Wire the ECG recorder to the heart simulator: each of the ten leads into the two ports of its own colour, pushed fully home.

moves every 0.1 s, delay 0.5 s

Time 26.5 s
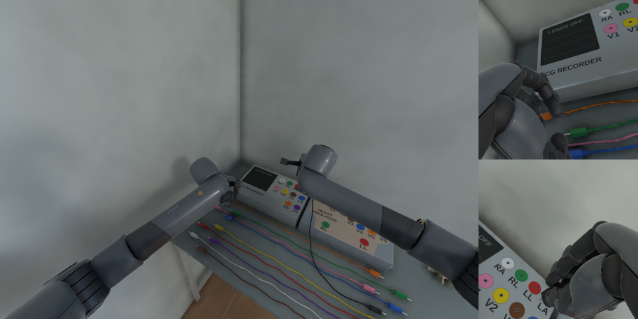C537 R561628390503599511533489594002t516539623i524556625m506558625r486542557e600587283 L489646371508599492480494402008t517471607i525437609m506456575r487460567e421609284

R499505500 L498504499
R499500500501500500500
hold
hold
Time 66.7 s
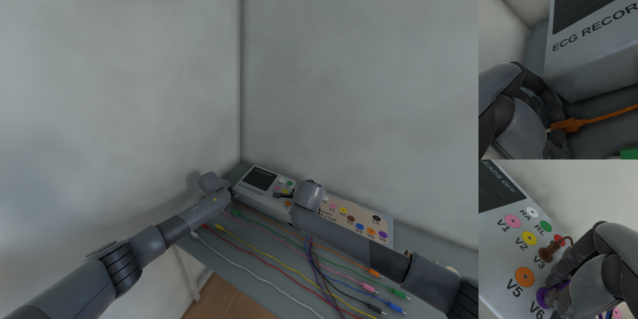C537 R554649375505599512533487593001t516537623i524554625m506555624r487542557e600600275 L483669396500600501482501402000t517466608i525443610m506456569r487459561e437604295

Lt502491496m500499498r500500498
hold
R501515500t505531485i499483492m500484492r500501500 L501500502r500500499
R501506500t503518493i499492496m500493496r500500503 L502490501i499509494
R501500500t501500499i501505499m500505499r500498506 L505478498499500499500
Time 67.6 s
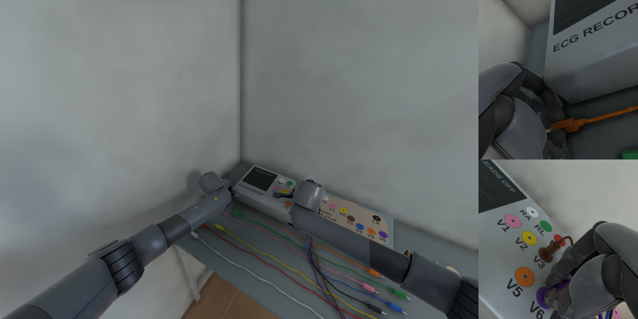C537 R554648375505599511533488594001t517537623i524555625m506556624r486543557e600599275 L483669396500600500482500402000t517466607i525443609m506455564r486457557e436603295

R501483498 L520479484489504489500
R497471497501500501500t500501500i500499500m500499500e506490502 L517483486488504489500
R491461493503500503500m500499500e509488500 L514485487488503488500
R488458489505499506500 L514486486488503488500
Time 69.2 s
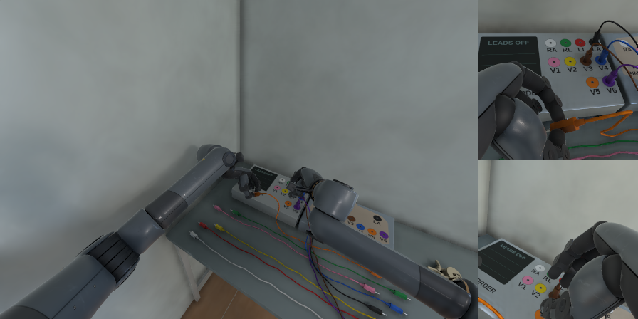C537 R540617362464584541537472589023t517527624i525567624m506567624r487540567e609601255 L515634367546572448458466416000t517466607i525443609m506455564r486457557e435601295

R490504499
L500500500
hold
hold
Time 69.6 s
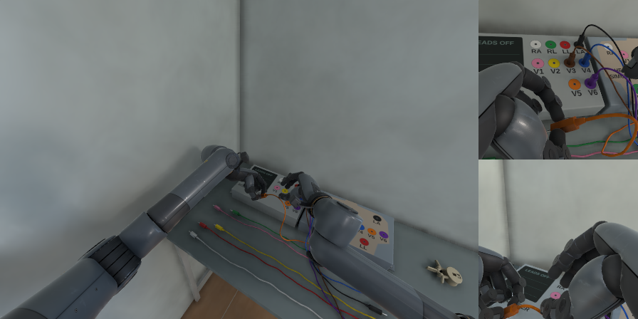C537 R532615357450570550540467586023t517527624i525567624m506567624r487540567e604610246 L517633366547571447458466416000t517466607i525443609m506455564r486457557e436602295

L500500500
hold
L500499499
L500498497
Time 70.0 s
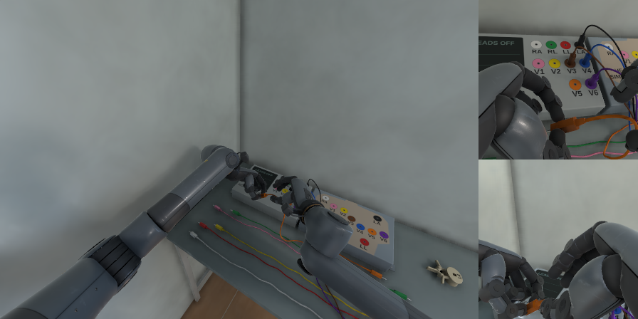C537 R528616356447568552540466585023t517527624i525567624m506567624r487540567e603612246 L517633366547571447458466416000t517466608i525443609m506455564r486457557e436602295

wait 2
L499500500
hold
R500501500
R498506503500499502500
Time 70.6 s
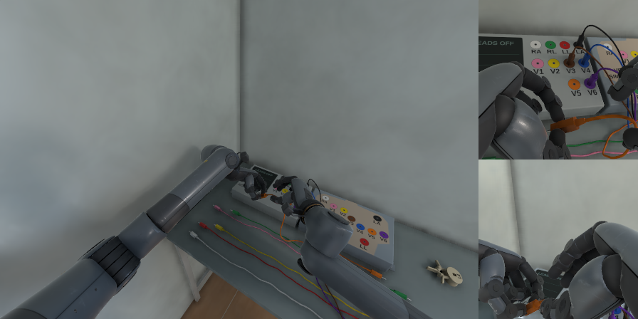C537 R528616356447568552540466585023t517527624i525567624m506567624r487540567e603612246 L517632365547571447458466416000t517466608i525443609m506455564r486457557e435602294

R495511506500498504500
R492515508500498505500
R490516508500498504500
R489516508500498503500
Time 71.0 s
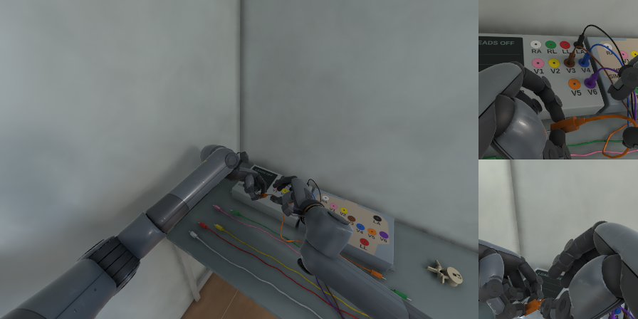C537 R528616356447568552540466585023t517527624i525567624m506567624r487540567e603612246 L517632365547571447458466416000t517466608i525443609m506455564r486457557e435602294

R489514508500499501500t500503500i500498500m500498500
R491510506t500505500i500496500m500495500
R494505503t500505500
R498502501t500505500i500496500m500495500
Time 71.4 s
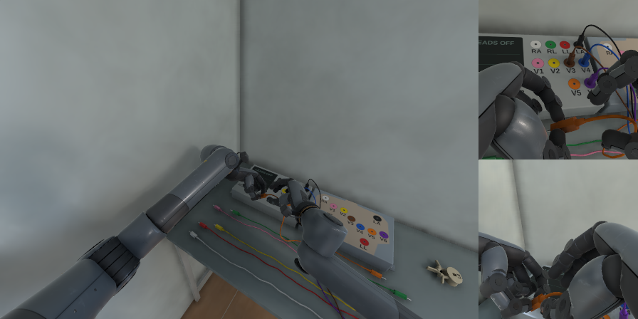C537 R525622359442564550540469586023t517527624i525567624m506567624r487540567e599615246 L517632365547571447458466416000t517466608i525443609m506455564r486457557e435602294

R500501500t500505500i500496500m500495500
Rt500505500i500496500m500495500
Rt500503500i500496500
Rt500507498i500497499m500497499
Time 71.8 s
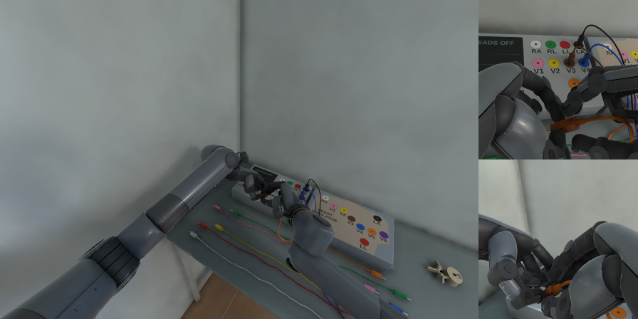C537 R521626362441564549539469587015t517531624i525563624m506563624r487540567e595618248 L517632365547571447458466416000t517466608i525443609m506455564r486457557e435602294

Rt502518493i499491497m500492496r500500497 Lt502491496
Rt503526489i499487495m500488494
Rt503523491i499488496m500490495r500500497 Lt502493497i500508495
R501499499t503521492r500500497 L501499499t501498499i500503498
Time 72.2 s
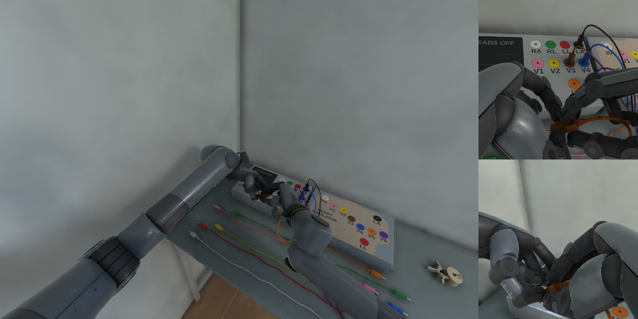C537 R521626362441564549539469587007t517535624i525560625m506558625r487540567e594618248 L517632365547571447458466416000t517466608i525443609m506455564r486457557e435602294

R502498499r500500497 Lt500501500i500499500
Rt503522491r500500497 L501499499t500502500i500499500
Rt503523490i499488495m500490495r500500497 Li500498500
R500499500 L499499500t500503500i500498500
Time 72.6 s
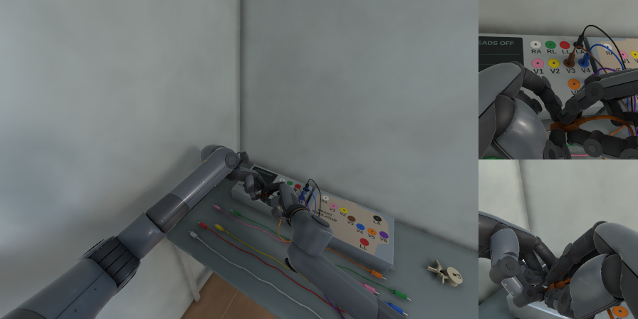C537 R521626362441564549539469587003t517538623i525559624m506555624r487540564e594618248 L517632365547571447458466416000t517466607i525443609m506455564r486457557e435602294

Rr500501498 L497499502t500506500i501493500m500500502r500501502
Rr500501498 L494497505t500504500i501493499m500501505r500501505
L492496508i501496499m500500506r500502506
L491495509i500499500m500500506r500502506
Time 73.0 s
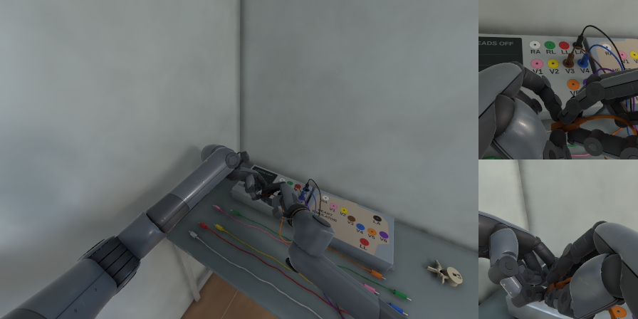C537 R521626362441564549539469587002t517538623i525559624m506556624r487540559e595618247 L518632365547571447458466416003t517468607i525441609m506455564r486457557e435602294

Rr500501499 L491495508m500500505r500501505
L494497505m500501504
Lr500500502
Lm500500502
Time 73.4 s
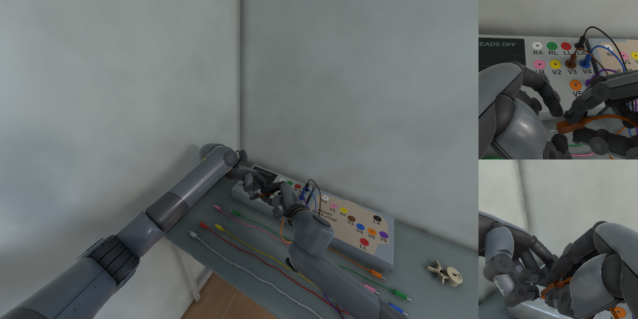C537 R521626362441564549539469587002t517539623i525559624m506556624r487541557e595618247 L515631367547571447458466416011t517472607i526435609m506456568r487459561e435601295

hold
R501499500 L498500500
R508495501498501497500e512490506 L488503499501500501500t501496499i500504498m500500499
R516491503496501494500 L477507497503500503500t500499500i500502500m500500501
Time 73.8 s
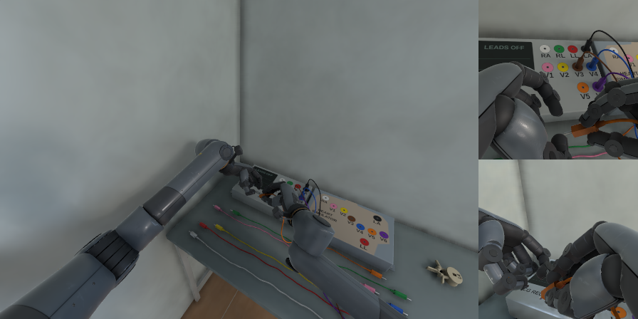C537 R521626362441564549539469587002t517539623i525559624m506556624r486542556e595618247 L513629369547571447458466416010t517472607i526435609m506456575r487460566e434600296

R519492507493501490500t503524489i499487495m500489494r500501500 L466511495507498507500t501495498i500505498m500500499r500500499
R519494510491502486500t503523490m500490495 L461512494510497511500t500501501i500499501m500500501r500500501
R516496511490502485500t503524489m500489494 L463512494512497513500
R513498511489502485500t504527487i499485494m500487493 L468511495513497513500t499502501r500500501
R513500511489503484500t504530485i499483494m500486493 L471510495513497513500
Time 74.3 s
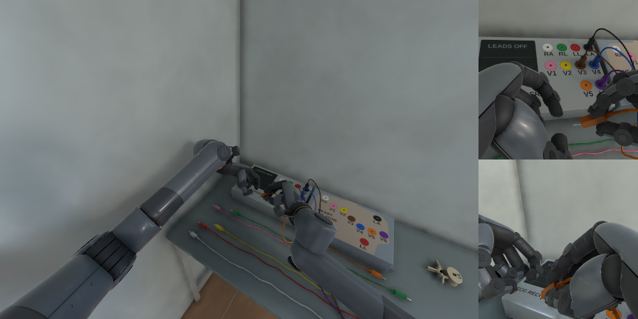C537 R526624363445569547538471588002t517539623i525559624m506556624r486542556e599614250 L506632368545574450459467415007t518470607i525437608m506456575r487460566e431601295

R512501511489503484500t505531484i499483493m500485492 L473509495512496513500
R512502511489502484500e496483527 L474511495512497513500
R512503511490502485500i499482493e495483526 L473512495513497513500m500500499
R512505512490502485500 L470514495513496513500
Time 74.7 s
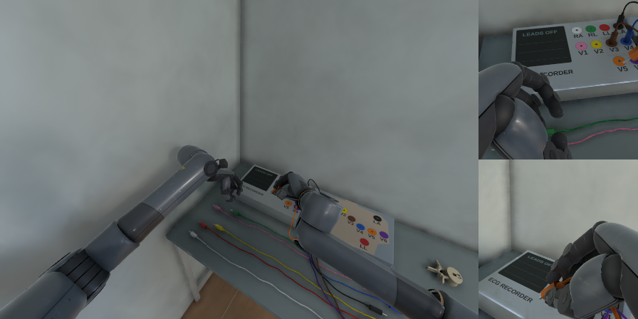C537 R532623367461584538536475590002t517539623i525559624m506556624r486543556e604604261 L492637367533587465468475409008t518471608i525437609m506456575r487460567e419605287

R512510512490502485500t504529486i499484493m500486493 L466516495512496513500
R513519514491502487500t503524490i499486495m500488495 L461521495510497511500
R515528515493502490500t503522491i499487495m500489495 L460526495507498508500
R511529510496501494500 L470525496
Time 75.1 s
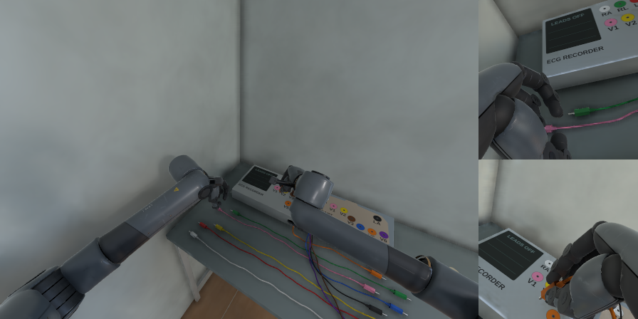C537 R538625371483595525534482592001t517539623i525559625m506556624r486543556e602597272 L479641365517597484476488404008t517471607i525436609m506456575r487460567e410607279

R506524505t503526488i499485494m500488493 L483520498501500501500e492499490
R503513501t503525489i499486495m500488494 L494511499
Rt503523490i499487495m500489494 L498504500
hold
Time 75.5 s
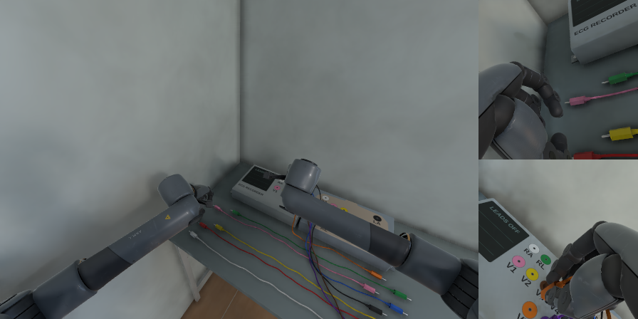C537 R546635377504599511534489593002t517539623i525559625m506555624r486543556e597595280 L461652363500600500482500402008t517471607i525436609m506456575r487460567e402609269

hold
L500500499
R500500500
R500503500 L501503500
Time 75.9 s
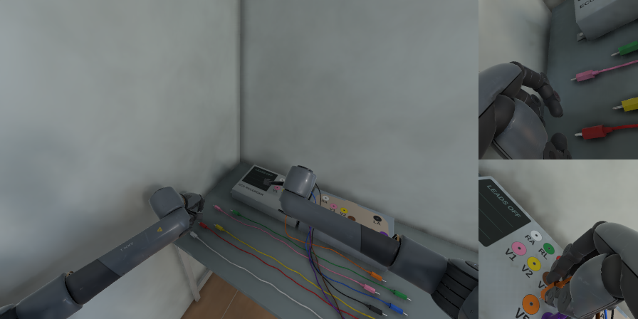C537 R546640378504599511533488594002t517539623i525559625m506555624r486543556e596596280 L458656363500600500482500402008t517471607i525436609m506456575r487460567e400609266

R499507500499500500500 L503508500
R499510500 L505514500500501500500
R500510500 L506518500
R500508500 L505520500500501500500
R500506500 L504521500
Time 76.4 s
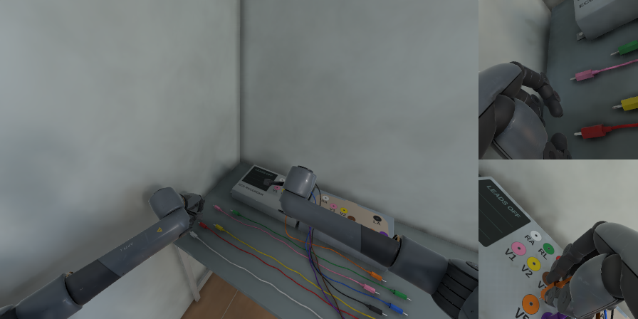C537 R546640378504599511533488594002t517539623i525559625m506555624r486543556e596597280 L458657363500600500482500402008t517471607i525436609m506456575r487460567e400609266

R500505500 L503518500
R500506500 L502513499
R500506500 L500507500t500495500i499505500
R500507499
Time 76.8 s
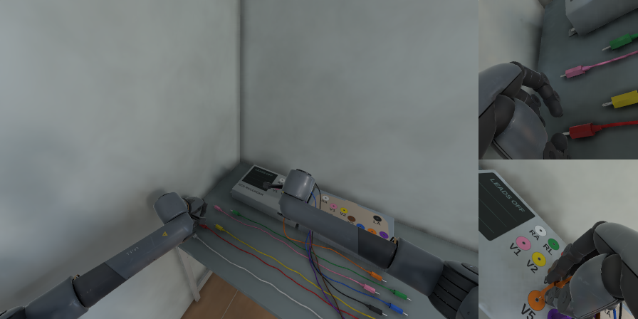C537 R546644378504599510533489594002t517539623i525559625m506555624r486543556e595598280 L461665363500600500480500402008t517471607i525436609m506456575r487460567e403611266

R500509499t503526488i499485494m500488494 Li499505500
R500511500t504529486i499483494m500486493 Lt500498500i500504500
R500512500t504532484i499482493m500485492e500500500 Lt501499499i500504498r500500499
R500515499 Lt501499498m500500499r500500498
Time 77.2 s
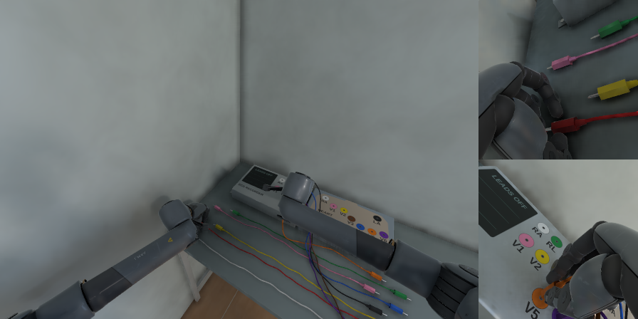C537 R546646378504599510533489594002t517539623i525559625m506555624r486543556e594599280 L461670363500600500480500402005t517469608i525439609m506456575r487460567e405613266

R501517499 Lt501497498i500504498m500500498
R501516500 Lt501495498i500504498m500500497r500500498
R501518499 Li500505498r500499498
Lt501494498m500500498r500499498
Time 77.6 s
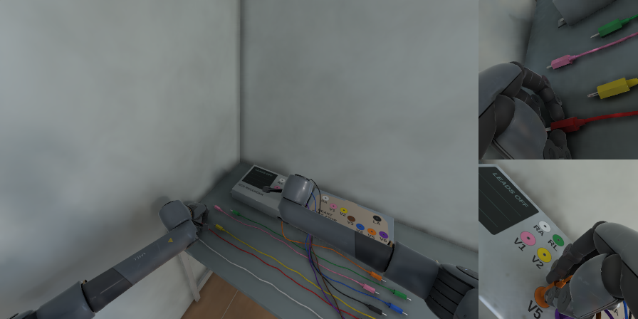C537 R546648379505599511533488593001t517540623i525559625m506555624r486543556e594599280 L461669364500600500480500402001t517467608i525443609m506456575r487460567e405613266

R501518500 Li500506497r500499498
Lt501493498i500507497m500500498
Lt501493497i500508496r500500499
Lt501492497r500500499
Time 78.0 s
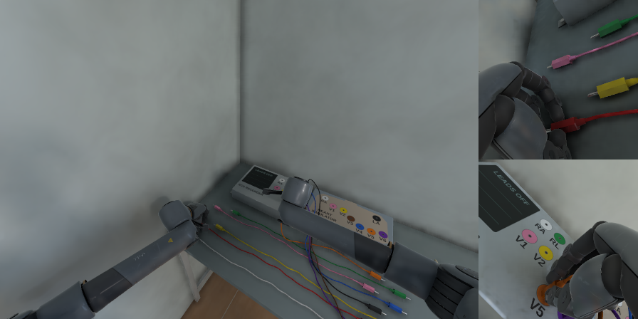C537 R547649379505599512533487593001t517540623i525559625m506555624r486543556e594599280 L461669364500600500480500402001t517467607i525443609m506456572r487459564e405613267

L501502503t501491497i499509495m500500499r500500498
L501503504t501491496m500500498
L501504505t502490496i499510494r500500498
Lt502490495i499511493m500500498r500499498
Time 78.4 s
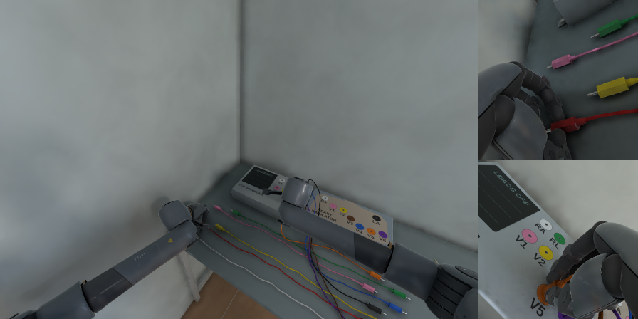C537 R547649379505599512533487593001t517540623i525559625m506555624r486543556e594600281 L461669364500600500480500402000t517466607i525443609m506456570r487459562e405613267

Lm500500497r500499498
Lr500499498
Lt502490496i499510494m500499498r500499498
R500513500t504529486i499483493m500487493 L502498503t502491496m500499498
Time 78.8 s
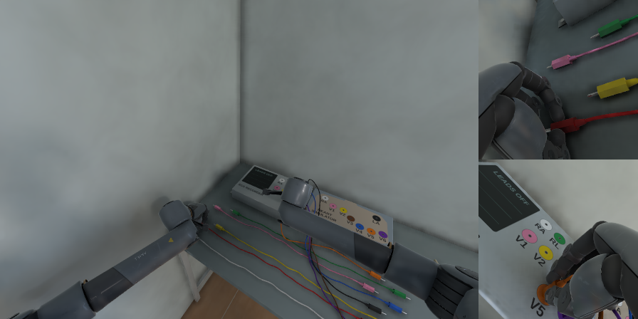C537 R546649379505599512533487593001t517540623i525559625m506555624r486543556e594600281 L461670365500600500480501402000t516466607i525443610m506456568r487459560e406613267

R500504500t502515494i499492497m500495497r500498504 L504487503
R500499500t500496500i500502499m500506500r500498507 L510475503499501500500r500500499
R500498500t499488501i501507500m500511501r500498509 L518467502497501498500i499509494
R501498500t499486501i501507500m500511501 L527464501495501495500
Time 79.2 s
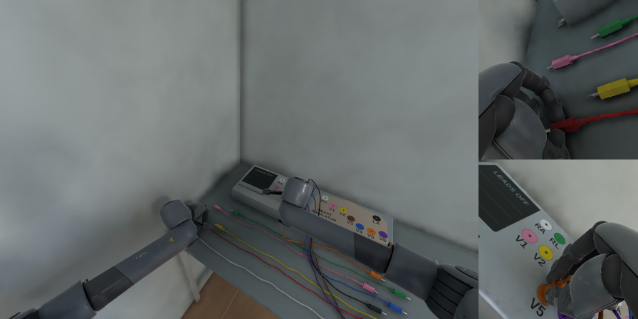C537 R546649379505599512533487593001t517540623i525559625m506555624r486543556e594600280 L462670365500600500480500402000t516466607i525443610m506455565r486457557e406613267

R501497500i501506500m500509501 L532467501492502492500t502492496
R501492499t500496500i500502500m500503500 L533473502489503490500
R500482499i500499500m500499500 L531479503488503488500e513491522
R498471496501500501500t500501500 L529482503488503488500t502491496i499510494
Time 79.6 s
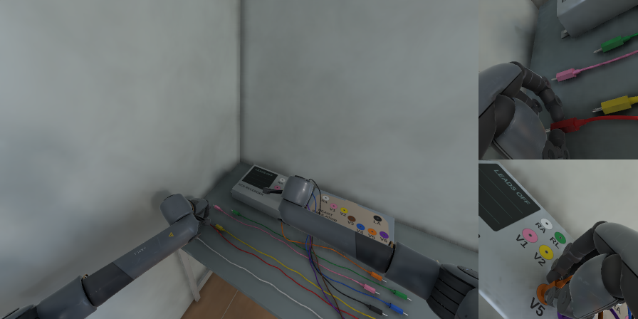C538 R546648377504599510533489594009t517536623i525562625m506560624r487541563e594599279 L466660364502600498480499402000t516466607i525443609m506455564r486457556e405611268

R494461491503500504500 L527484502488502488500
R493460487506499508500e516493491 L527486501488502488500
R493467486509498511500 L527487502488503488500
R494476485510498513500 L529488503488503488500
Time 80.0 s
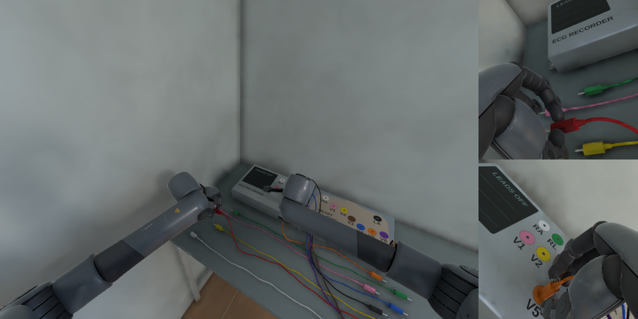C537 R547645377504599510533489594025t517526624i525567625m506568625r487541566e595598279 L480648364516597484475488404000t516466607i525443609m506455564r486457556e411609278

R494482486511498514500 L532488503488503488500
R493485486511498514500 L535487502489502488500
R491487486511498515500 L539486502490502489500
R491488485512498515500 L538488502492501492500
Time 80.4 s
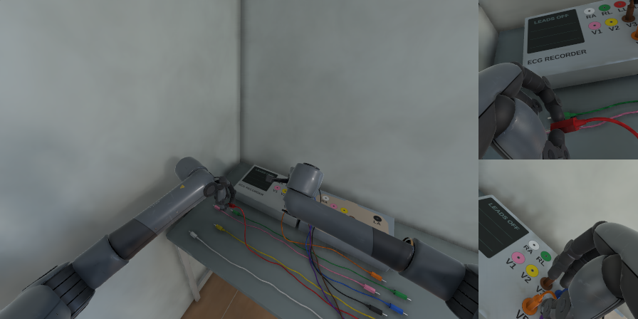C537 R544628373494598519533484593023t517527624i525566625m506566625r487541566e602595275 L492642365531589466469476408000t516466607i525443609m506455564r486457556e418606285

R491489484512498514500 L530491501496500496500
R489490482511498514500e503513471 L519494500
R484490479511498515500e498516470 L508497500500500500500
R480494481510498513500e492519474
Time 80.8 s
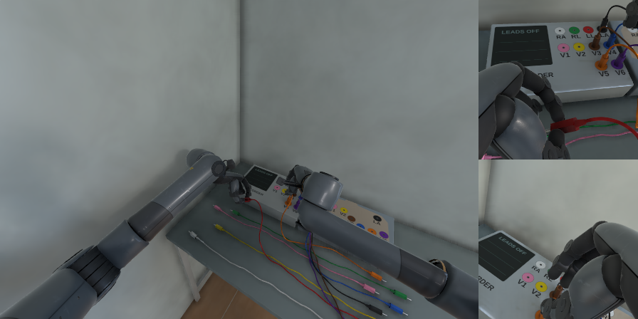C537 R540621367473590534535476591023t517527624i525566625m506566625r487541566e607599264 L508635365544575450460467415000t516466607i525443609m506455564r486457556e429604292

R480500487507499508500
R484504493503500504500
R492504498501500502500
R498502500
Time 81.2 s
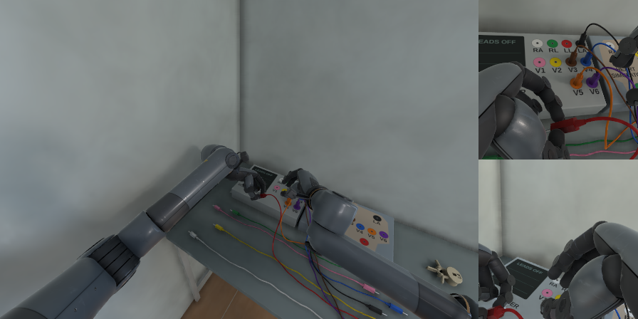C537 R533615359452573549539468586023t517527624i525566625m506566625r487541566e608605251 L517632366546571447458465416000t516466607i525443609m506455564r486457556e435602295

hold
hold
L500500500
hold
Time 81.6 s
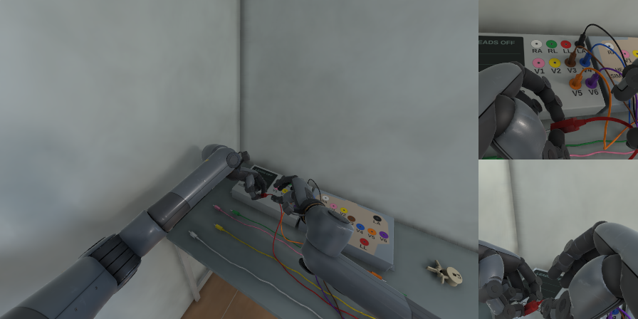C537 R528616356448568552541467585023t517527624i525566625m506566625r487541566e604611247 L517633366547571447458465416000t516466607i525443609m506455564r486457556e436602295

L500499499
L500498497
hold
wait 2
R497506502499501502500
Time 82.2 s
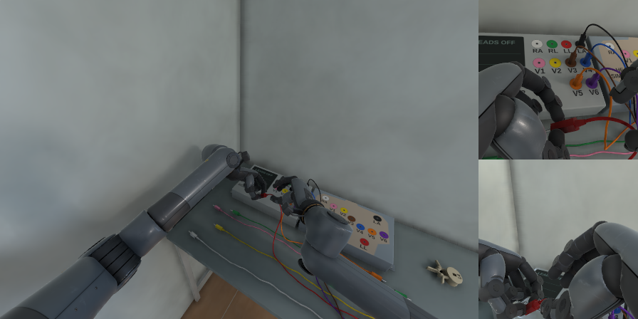C537 R528616356448568552541467585023t517527624i525566625m506566625r487541566e604611247 L517632365547571447458465416000t516466607i525443609m506455564r486457556e435602295

R493511505498502503500 L499500500
R490515507498503504500
R489515508498503504500
R489515508
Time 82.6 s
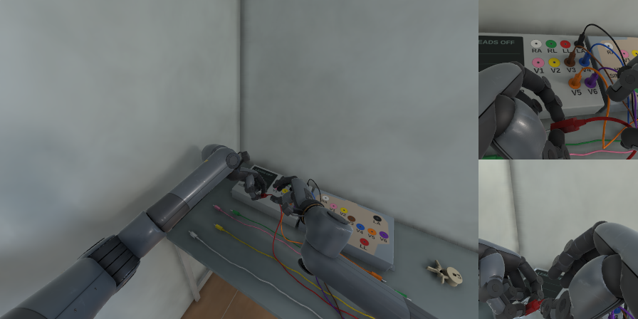C537 R528616356448568552541467585023t517527624i525566625m506566625r487541566e604611247 L517632365547571447459465416000t516466607i525443609m506455564r486457556e435602295

R490513508t500503500i500497500m500497500
R492510506t500505500i500495500m500495500e493503506
R495506504t500505500i500495500m500495500
Rt500505500i499495500m500495500 Lt503491496i499510493
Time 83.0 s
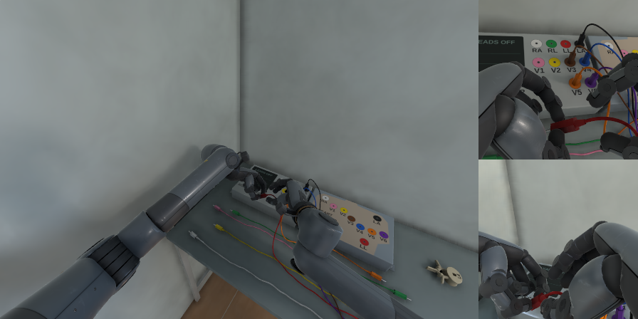C537 R524621359446566552546472584023t517527624i525566625m506566625r487541566e598615248 L517632365547571447459465416000t516466607i525443609m506455564r486457556e435602295

Rt500505500i500495500m500495500
R500500499t500503500i500498500m500498500
Rt501509497i500494498m500495498r500500499
Rt502518494i499489496m500491496r500500497
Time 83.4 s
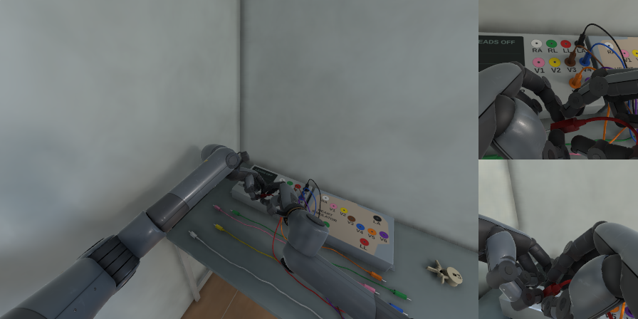C537 R521626362446566552546472584014t517531624i525562625m506562625r487541566e594617250 L517632365546571447459465416000t516466607i525443609m506455563r486457556e435602295

Rt502515495i499490497m500492497
R500500500t502516494i499490496m500492496r500500497 Lt503490496i499511493
Rt502518493i499489496m500492496r500500497 Lt502492497i499509495
R501499499t502516495i499490497m500493497 L501499500t501497499i500503498
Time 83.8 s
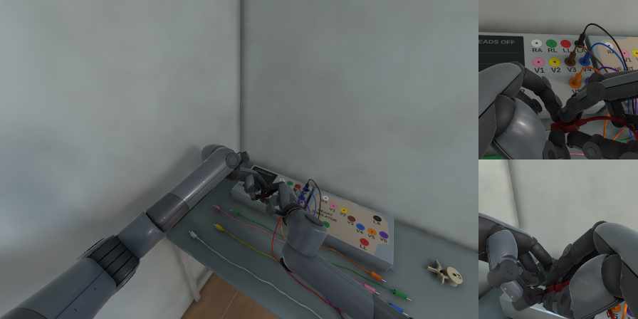C537 R521626362446566552546472584005t517536623i525559625m506557624r487541566e594617250 L517632365546571447458465416000t517466607i525443609m506455564r486457556e435602295

R501498499t502518493i499489496m500492496r500500497 L501498499t500501500i500499500
R501498499t503522491i499487495m500490495 Lt500502500
Rt503523491i499486495m500489495r500501497 Lt500502500i500498500
L499500500t500503500i500497500
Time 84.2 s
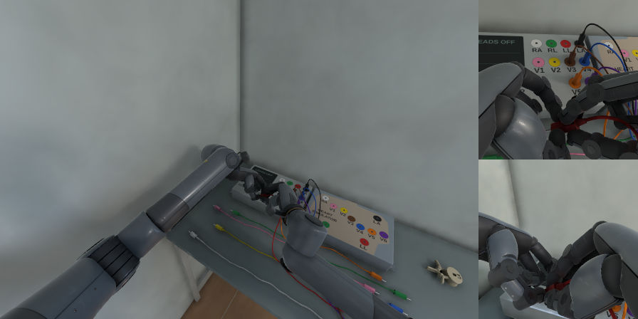C537 R520626362446566552546472584003t516537623i524558625m506556624r487541562e594617250 L517632365546571447458465416001t517466607i525443610m506455563r486457556e435602295

Rr500501498 L498499502t500506500i501493500m500500502r500501502
L495497505t500504500m500501505r500501505
L492496508m500502507r500501505
L490495509m500501507r500501505
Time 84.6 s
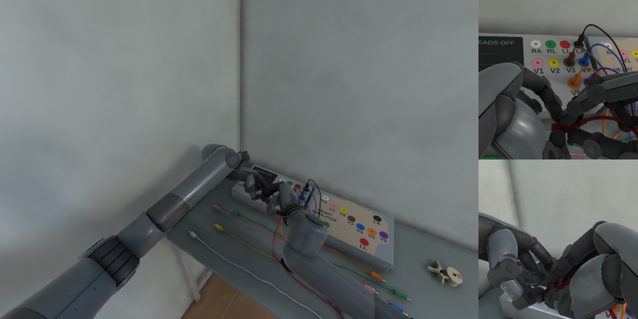C537 R521626362446566552546472584002t516538623i524557625m506556624r487541558e595617250 L517632365547571447459465416003t517468607i525441610m506455564r486457556e435602295

L491495509i500500499m500500506r500501505
L495497505r500501504
L498499502r500501503
Lm500500501
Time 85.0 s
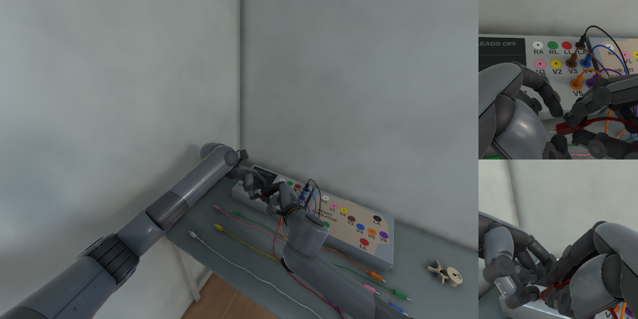C537 R521626362446566552546472584002t516538623i524557625m506556624r487542557e595617250 L515631367547571447458465416010t517472607i526435610m506457570r487458561e435601296

L500500500r500500501
hold
hold
hold
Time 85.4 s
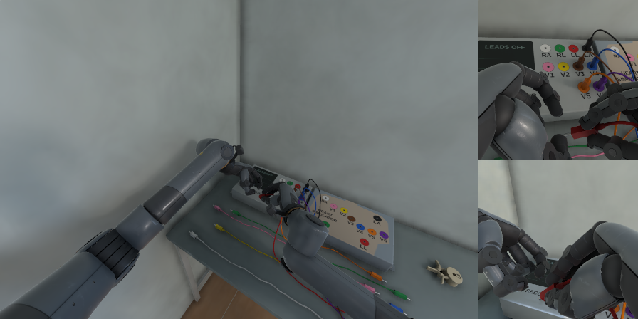C537 R521626362446566552546472584002t516538623i524557625m506556624r487542557e595617250 L513630369547571447458465416010t517472607i526435609m506456574r487460566e434599297

L501500499
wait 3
R509494504499501499500 L491504498501500501500t501498500i500501500
R519488510498501497500 L481508496503499502500t501494498i499506498m500500498r500500498
R525486519494500492500 L475510494506498506500t501498499i500502499m500499500r500500499
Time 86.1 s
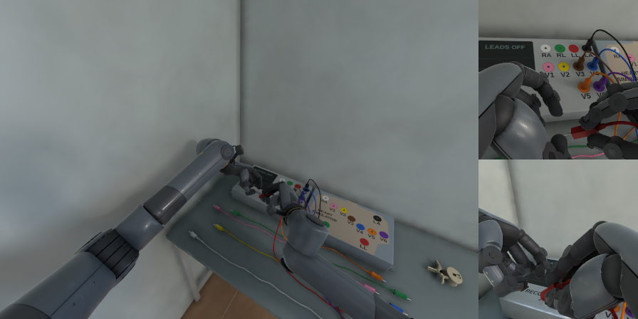C537 R521626362446566552546472584002t516538623i524557625m506556624r487542557e595617250 L513630369547571447459465416010t517472607i526435609m506457575r487460567e434599297

R528487525491500487500 L474511493509498509500t501493498i500506498m500500498r500500498
R527488527490500485500t504525489i499485494m500488494r500501499e516467535 L477511494510498511500t499502501i500497501m500500501r500500501
R523491525490501485500t504528487i499483493m500486493e510469534 L480510495510497511500t499503502i500497502
R521494523490501485500t505531485i499482492m500485492 L482508494510497511500
R519496522490500484500t505532484i498481492m500484492 L483508494511498511500m500500501
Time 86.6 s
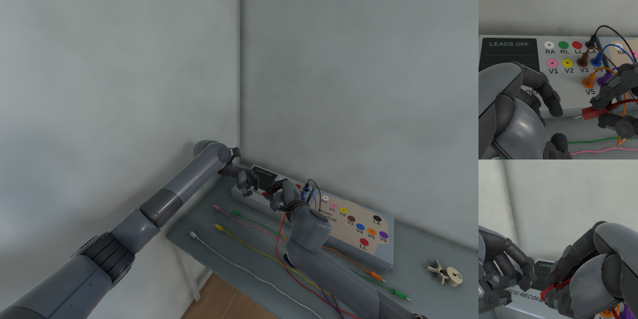C537 R528622366450571549545473585002t516538623i524557625m506556624r487542557e599612255 L506632368544576452461467414005t518469606i525439607m506456574r487460565e429602293

R519497522489500484500 L485508495511498511500
R519499523489501485500t505532484 L485509495510498510500
R520501524490501485500 L484510495510497510500
R520505526490500485500 L483511495510497511500
